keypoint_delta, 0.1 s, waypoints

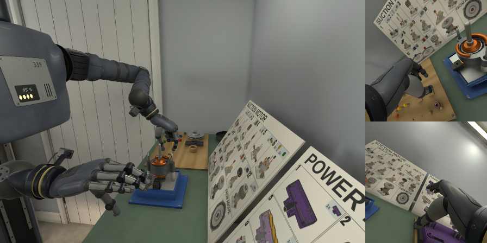R -110 246 313, 77 64 2, 64 -76 -11, 96, tips 15 -12 123, 21 106 124, 4 106 125, -13 107 122, -28 104 102. L -60 294 652, 2 100 4, -99 1 12, 14, tips 15 -27 125, 16 -67 125, 6 -43 73, -10 -41 64, -21 -39 57. Base. Camera 372, 0 28 96, 100 1 0

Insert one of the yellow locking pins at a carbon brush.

R500500499t500500500i500500500m500500500r500500500l500500500 L501503550506500501497500502t501500500i500500500m500500501r500500502l501500502 B500500500
